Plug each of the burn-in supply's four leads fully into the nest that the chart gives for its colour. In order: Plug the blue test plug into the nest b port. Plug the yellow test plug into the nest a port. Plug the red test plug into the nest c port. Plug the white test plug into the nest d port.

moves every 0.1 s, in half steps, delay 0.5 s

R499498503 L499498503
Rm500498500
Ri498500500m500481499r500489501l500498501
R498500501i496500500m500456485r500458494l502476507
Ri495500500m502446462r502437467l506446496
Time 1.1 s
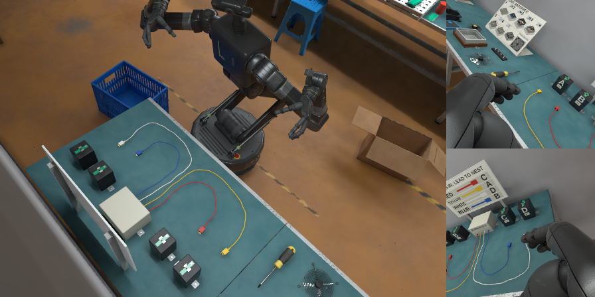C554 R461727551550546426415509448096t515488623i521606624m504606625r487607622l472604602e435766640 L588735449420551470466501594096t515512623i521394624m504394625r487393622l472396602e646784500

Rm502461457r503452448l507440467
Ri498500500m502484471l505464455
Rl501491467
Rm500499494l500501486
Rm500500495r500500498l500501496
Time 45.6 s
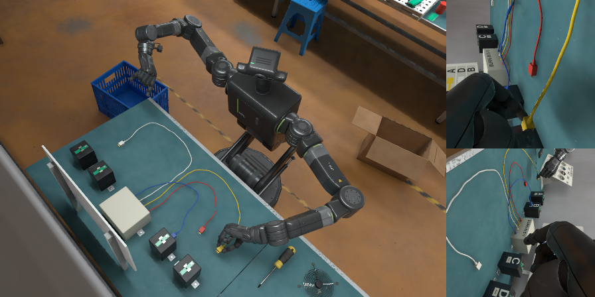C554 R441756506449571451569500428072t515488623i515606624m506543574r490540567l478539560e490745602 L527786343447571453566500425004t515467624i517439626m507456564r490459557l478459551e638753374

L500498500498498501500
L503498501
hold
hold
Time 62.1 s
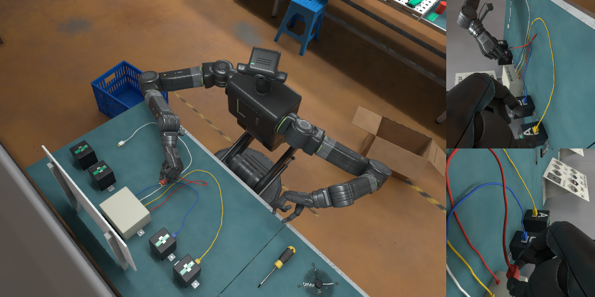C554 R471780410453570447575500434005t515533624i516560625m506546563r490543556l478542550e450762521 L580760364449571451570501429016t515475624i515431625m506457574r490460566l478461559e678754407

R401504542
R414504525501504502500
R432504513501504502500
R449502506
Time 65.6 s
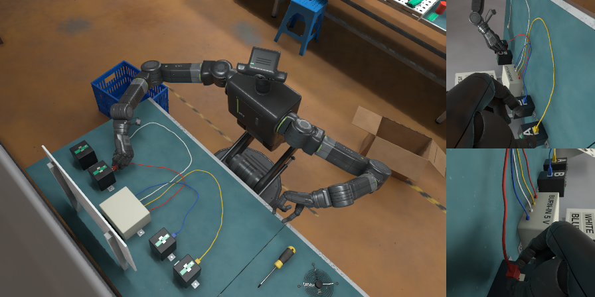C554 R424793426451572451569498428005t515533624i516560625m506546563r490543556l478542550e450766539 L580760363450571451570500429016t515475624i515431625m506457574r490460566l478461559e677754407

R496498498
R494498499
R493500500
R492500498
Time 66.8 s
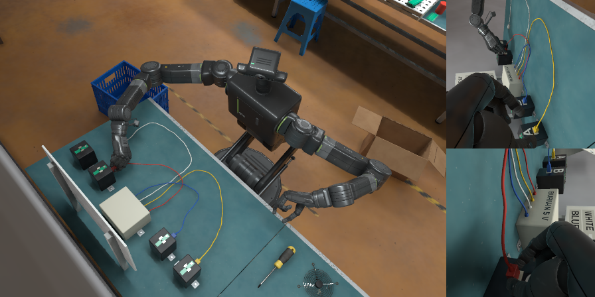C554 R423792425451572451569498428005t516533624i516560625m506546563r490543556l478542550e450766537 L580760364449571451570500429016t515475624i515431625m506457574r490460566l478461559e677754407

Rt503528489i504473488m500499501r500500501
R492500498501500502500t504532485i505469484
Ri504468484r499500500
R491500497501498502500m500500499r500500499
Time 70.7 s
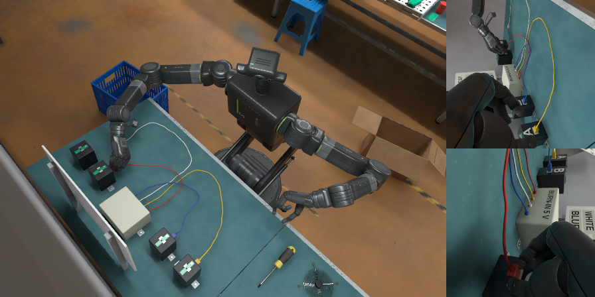C554 R422792424451572451570498428005t515533624i515561626m506545562r490543556l478542551e450766536 L580760363449571451570500429016t515475624i515431625m506457574r490460566l478461559e677754407

R524462534t500493501r500499504
R524462556t500496501i499503500m500499507r500498507l501498506
R522470579m500500506l500499503
R517482593500500500500i500499500m500500503r499500503e519478592
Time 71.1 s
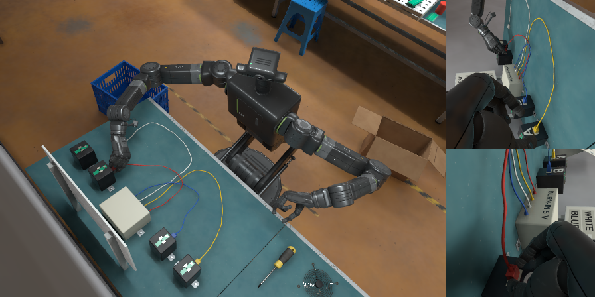C554 R422791424451572451570498428008t515531624i515563625m506545562r490543556l478542551e450766537 L580760364449571451570500429016t515475624i515431625m506457574r490460566l478461559e677754407

R514492600501500502500m500500502r500500502l500500502
R510498601m500500502r500500502
R509504599
R506504591500498500500m500500502r500500501l500500502
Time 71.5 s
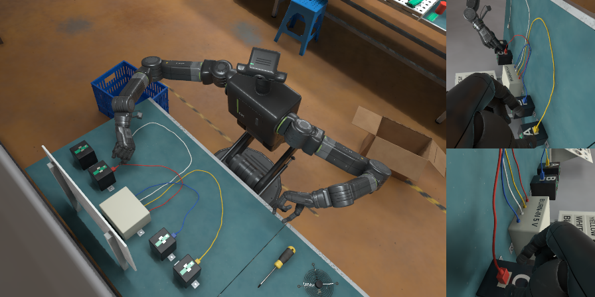C554 R427784435450571450570498428017t515524625i515569625m507543570r490541563l479540556e451763548 L580760364449571451570500429016t515475624i515431625m506457574r490460566l478461559e677754407

R507504581m500500502
R504502566
R504502550501500502500
R501500528
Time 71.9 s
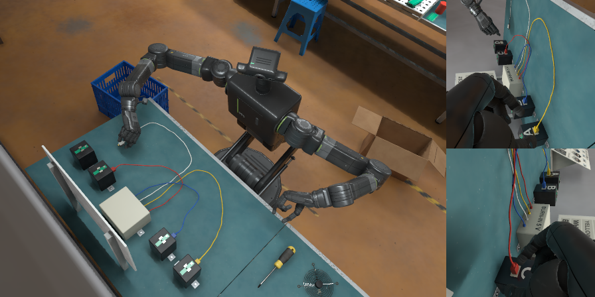C554 R429784455450571451569499428017t515524625i515569626m507543572r490541565l478540558e457759567 L580760364449571451570500429016t515475624i515431625m506457574r490460566l478461559e677754407

hold
hold
R500500500
hold
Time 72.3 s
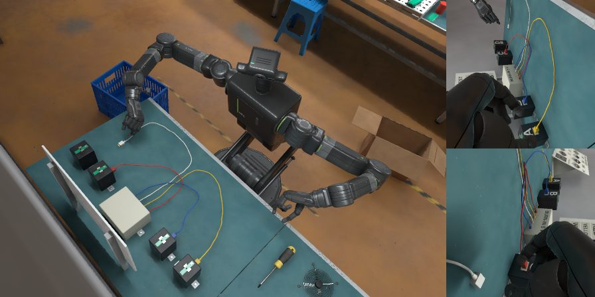C554 R431784468449571450570500428016t515524625i515569626m507543574r490541565l478540559e464755579 L580760364449571451570500429016t515475624i515431625m506457574r490460566l478461559e677754407

R496506498500498500500
R489520490
R482536483500496500500
R476550477500496500500
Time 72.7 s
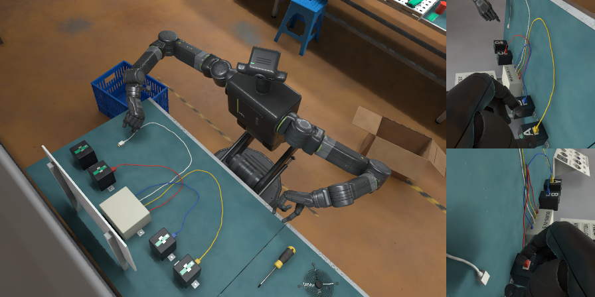C554 R431785470449571451570500429016t515524625i515569626m507543574r490541565l478540560e465754580 L580760364449571451570500429016t515475624i515431625m506457574r490460566l478461559e677754407

R476550477500496500500
R481544481500496500500
R487532487500496500500
R491524494500496500500
R495516496
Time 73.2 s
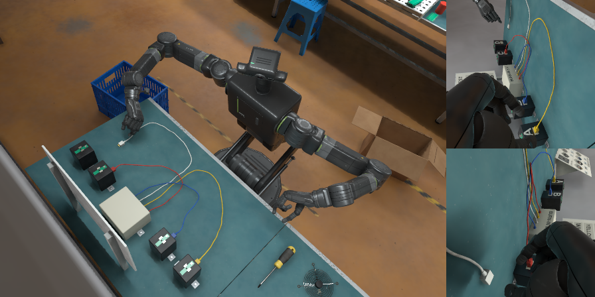C554 R428790467450571450571500430016t515524625i515569626m507543574r490541565l478540560e463757577 L580760364449571451570500429016t515475624i515431625m506457574r490460566l478461559e677754407

R495512496
R498508497
hold
hold
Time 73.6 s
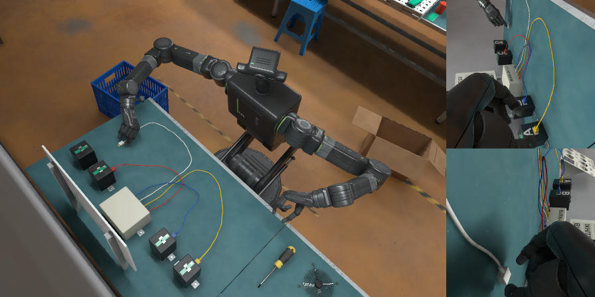C554 R424798464452571448573500432016t515524625i515569626m507543574r490541565l478540560e460761573 L580760364450571451570500429016t515475624i515431625m506457574r490460566l478461559e677754407

hold
hold
hold
hold
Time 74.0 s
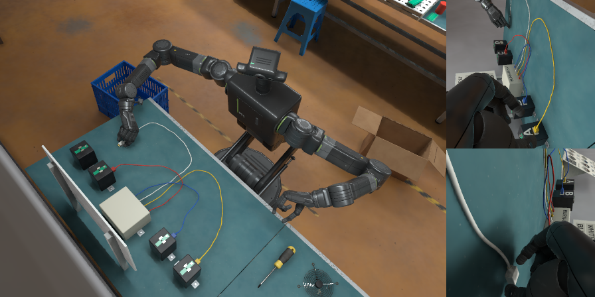C554 R424801463452571448574500433016t515524625i515569626m507543574r490541565l478540560e460762572 L580760364449571451570500429016t515475624i515431625m506457574r490460566l478461559e677754407

hold
R502484499
R503468501
R505450504500502500500
R509440511500504500500
R520442520500504500500
R530454528500506500500
R532470532500506500500
R526480526
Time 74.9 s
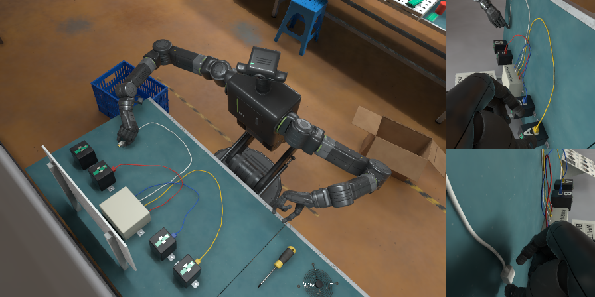C554 R424797463452571448574500433016t515524625i515569626m507543574r490541565l478540560e460761572 L580760364450571451570500429016t515475624i515431625m506457574r490460566l478461559e677754407

R516488514
hold
R500498500500502500500
hold
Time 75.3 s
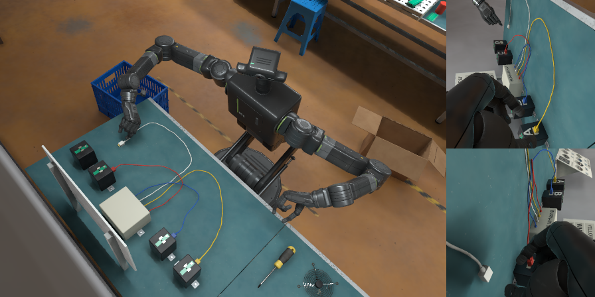C554 R428787467450571450571500430016t515524625i515569626m507543574r490541565l478540560e463756578 L580760364449571451570500429016t515475624i515431625m506457574r490460566l478461559e677754407

hold
hold
R492514495500498500500
R485528488500496500500
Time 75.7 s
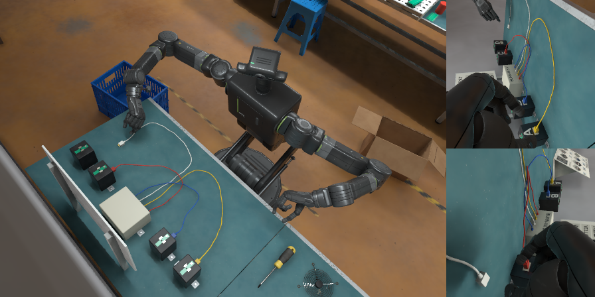C554 R431785470450571450571500429016t515524625i515569626m507543574r490541565l478540560e465755580 L580760364449571451570500429016t515475624i515431625m506457574r490460566l478461559e677754407

R477546479
R473550477500496500500e482516471
R477548479500496500500
R483536485
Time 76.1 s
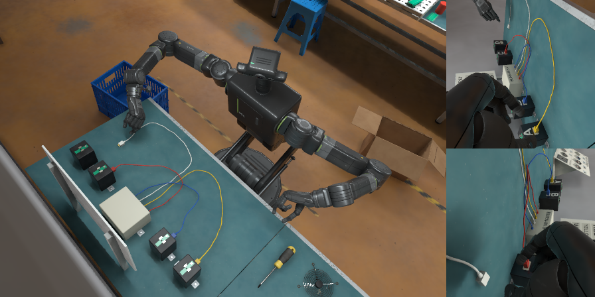C554 R431785469449570450570500429016t515524625i515569626m507543574r490541565l478540560e465755580 L580760364449571451570500429016t515475624i515431625m506457574r490460566l478461559e677754407

R491528489500498500500
R491520494500498500500
R495514496
R496510498
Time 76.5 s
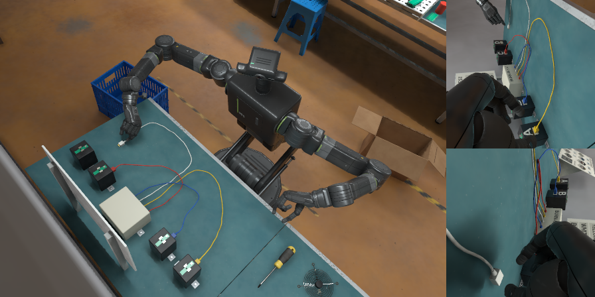C554 R426795465451571449572500431016t515524625i515569626m507543574r490541565l478540560e461758575 L580760364450571451570500429016t515475624i515431625m506457574r490460566l478461559e677754407

hold
R500500500
hold
hold
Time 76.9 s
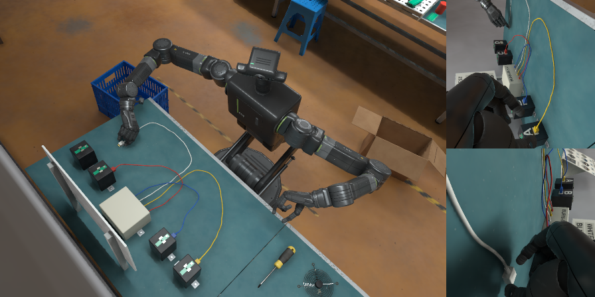C554 R424800463452571448573500432016t515524625i515569626m507543574r490541565l478540560e460761572 L580760364449571451570500429016t515475624i515431625m506457574r490460566l478461559e677754407

R501484502
R501468502
R503448505
R510440508500502500500
R522444519500504500500
R531454530500506500500
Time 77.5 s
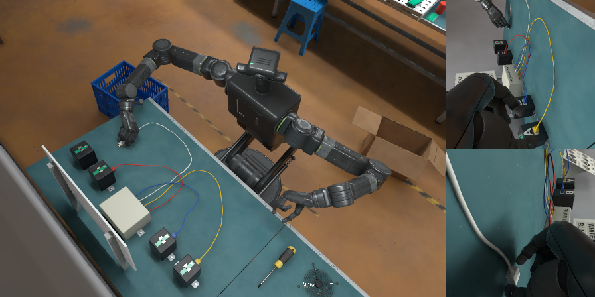C554 R424801463452571448573500432016t515524625i515569626m507543574r490541565l478540560e460761572 L580760364449571451570500429016t515475624i515431625m506457574r490460566l478461559e677754407

R532468532
R526478526500504500500
R514490515
R506496506
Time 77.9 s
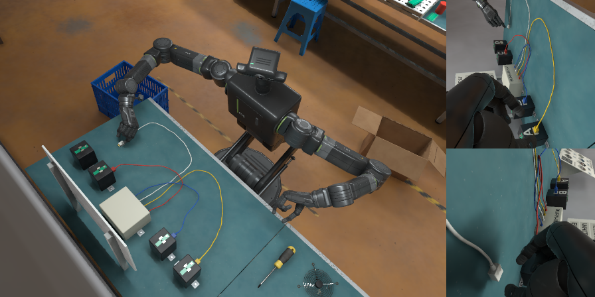C554 R425791464451571449573500431016t515524625i515569626m507543574r490541565l478540560e461758574 L580760364450571451570500429016t515475624i515431625m506457574r490460566l478461559e677754407

R500498500
hold
hold
R494512494500498500500
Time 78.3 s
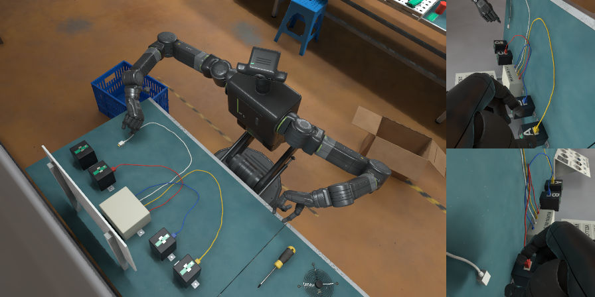C554 R431785470450571450570500429016t515524625i515569626m507543574r490541565l478540560e465755580 L580760364449571451570500429016t515475624i515431625m506457574r490460566l478461559e677754407

R484528486500496500500
R475544480500496500500
R472552475500496500500
R477546479498496501500
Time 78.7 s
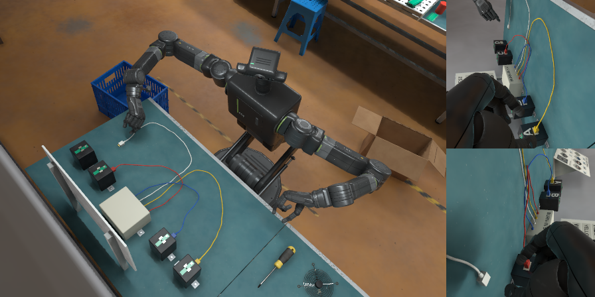C554 R431785470450571451570500429016t515524625i515569626m507543574r490541565l478540560e465755580 L580760364449571451570500429016t515475624i515431625m506457574r490460566l478461559e677754407

R483538485498496501500
R489526490500496500500
R493522493
R497514495
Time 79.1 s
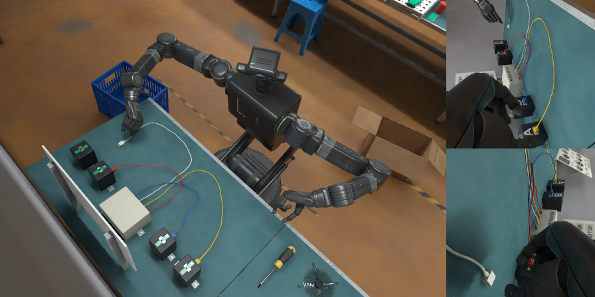C554 R428791467451571449572500430016t515524625i515569626m507543574r490541565l478540560e462758576 L580760364449571451570500429016t515475624i515431625m506457574r490460566l478461559e677754407

R496510498
R497504499
R500502500
hold
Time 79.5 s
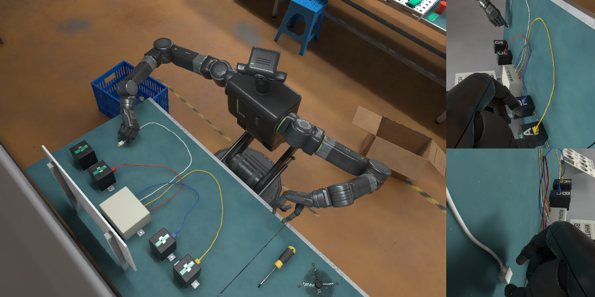C554 R424799463453571448574500433016t515524625i515569626m507543574r490541565l478540560e460761572 L580760364449571451570500429016t515475624i515431625m506457574r490460566l478461559e677754407

hold
hold
R500484500e499486503
R501466502e499484503
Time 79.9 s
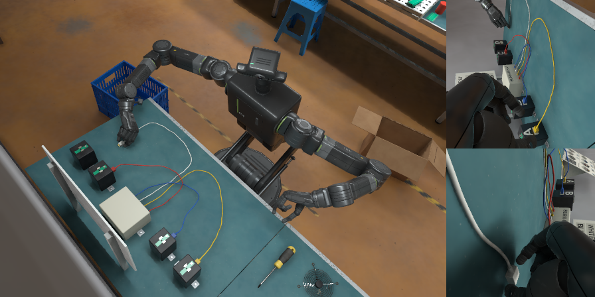C554 R423801463453571448574500433016t515524625i515569626m507543574r490541565l478540560e460762572 L580760364449571451570500429016t515475624i515431625m506457574r490460566l478461559e677754407

R503446505498502501500
R509440511500504500500
R520442520500504500500
R533454529500504500500
R534468531500506500500
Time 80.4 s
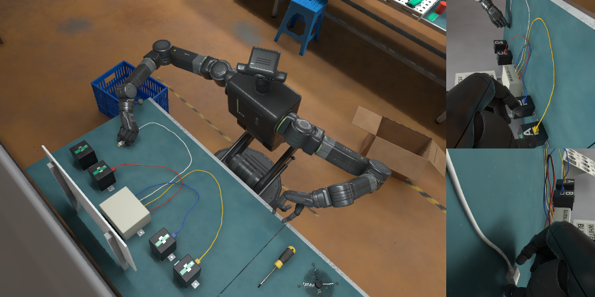C554 R424799463453571448574500433016t515524625i515569626m507543574r490541565l478540560e460760572 L580760364450571451570500429016t515475624i515431625m506457574r490460566l478461559e677754407

R526478526
R514488515500502500500
hold
R500500500
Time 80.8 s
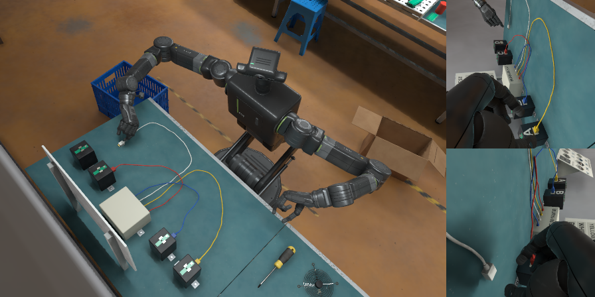C554 R426788465451571449572500431016t515524625i515569626m507543574r490541565l478540560e462756576 L580760364449571451570500429016t515475624i515431625m506457574r490460566l478461559e677754407

hold
hold
hold
R494512494
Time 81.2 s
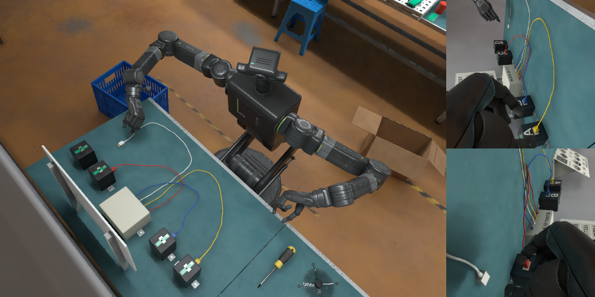C554 R431785470450571450570500429016t515524625i515569626m507543574r490541565l478540560e465754580 L580760364449571451570500429016t515475624i515431625m506457574r490460566l478461559e677754407

R484528486500498500500
R477544479500496500500
R473550477500494500500
R477548479
R483538485500496500500
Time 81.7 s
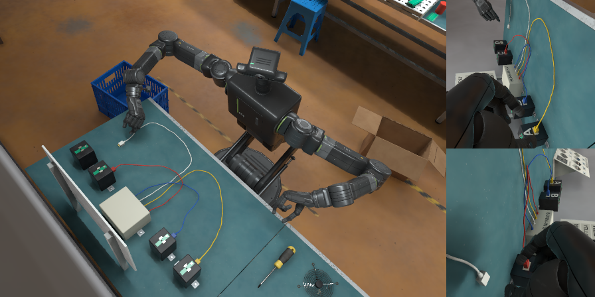C554 R431785470450571450570500429016t515524625i515569626m507543574r490541565l478540560e465755580 L580760364449571451570500429016t515475624i515431625m506457574r490460566l478461559e677754407

R491528489
R494520494500498500500
R495514496
R496510498
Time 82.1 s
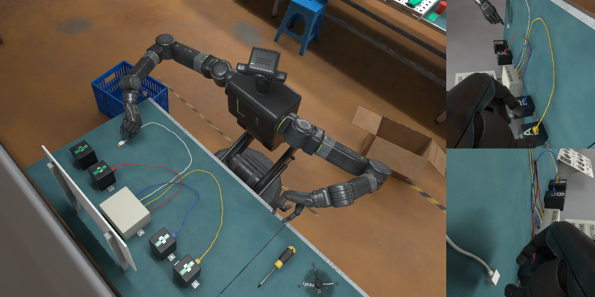C554 R426794465452571449573500431016t515524625i515569626m507543574r490541565l478540560e461759574 L580760364449571451570500429016t515475624i515431625m506457574r490460566l478461559e677754407

hold
hold
R500498500
hold
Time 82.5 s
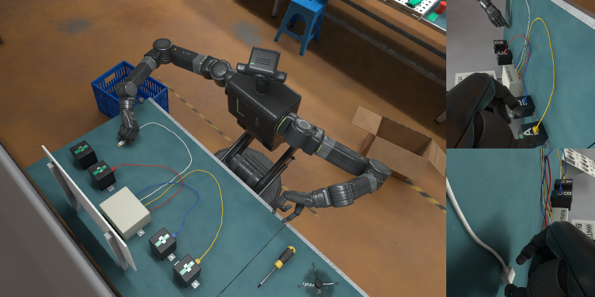C554 R424800463452571448574500432016t515524625i515569626m507543574r490541565l478540560e460761572 L580760364449571451570500429016t515475624i515431625m506457574r490460566l478461559e677754407

hold
R501476502500498500500
R501458502500496500500
R500468504500490500500
R499496506500484500500
R496516500500482500500
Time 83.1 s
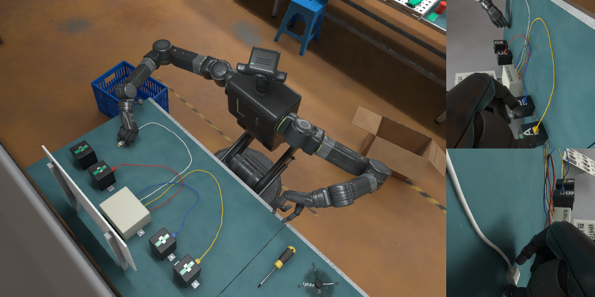C554 R424801463452571448574500432016t515524625i515569626m507543574r490541565l478540560e460761572 L580760364449571451570500429016t515475624i515431625m506457574r490460566l478461559e677754407

R494524494500486500500e492506484
R495522492500492500500
R495514496
R499508498
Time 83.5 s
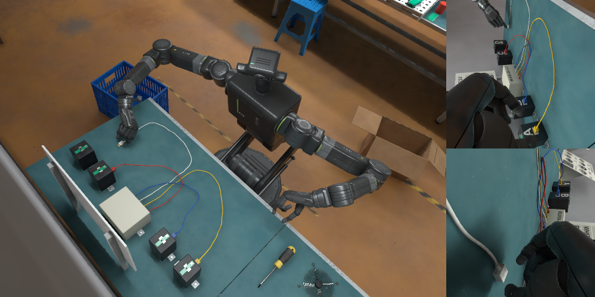C554 R424796463455571446577500436016t515524625i515569626m507543574r490541565l478540560e460761571 L580760364449571451570500429016t515475624i515431625m506457574r490460566l478461559e677754407

hold
hold
hold
R504498502500508500500
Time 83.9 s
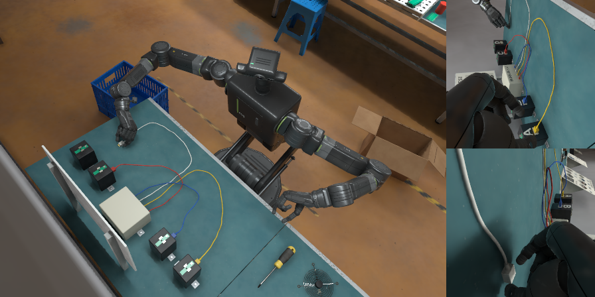C554 R423800462460571442582500443016t515524625i515569626m507543574r490541565l478540560e458762568 L580760364450571451570500429016t515475624i515431625m506457574r490460566l478461559e677754407

R508496505498516501500
R509496506498520501500
R508498505500520500500
R504498502500512500500
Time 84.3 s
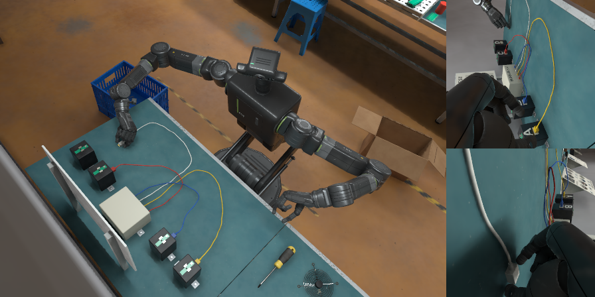C554 R423801462460571442582500443016t515524625i515569626m507543574r490541565l478540560e458763568 L580760364449571451570500429016t515475624i515431625m506457574r490460566l478461559e677754407

hold
hold
hold
R501500502t500506500i500494500
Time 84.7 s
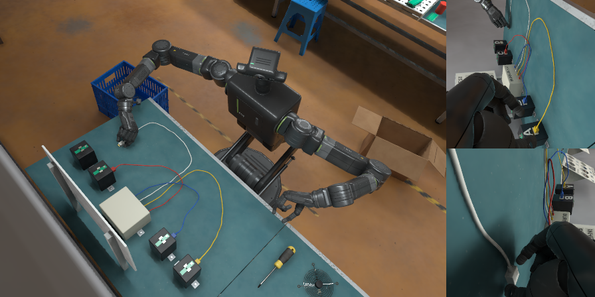C554 R424801463453571447574500433016t515524625i515569626m507543574r490541565l478540560e460761572 L580760364449571451570500429016t515475624i515431625m506457574r490460566l478461559e677754407

R501502502
Rt500506500i500494500
Rt500505500i500494500
Rt500505500i501494500
Rt500503499i500496499
